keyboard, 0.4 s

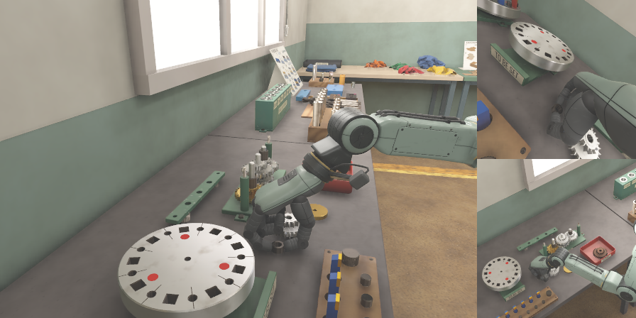R 68 397 531, -2 100 -9, -100 -2 3, 8, tips 23 36 128, 24 74 130, 8 53 80, -13 49 72. Base. Camera 395, 0 37 93, 100 1 0

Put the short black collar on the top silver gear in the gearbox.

> a1 r45 w2 x8 middle 0 1 -3 ring 0 1 -3
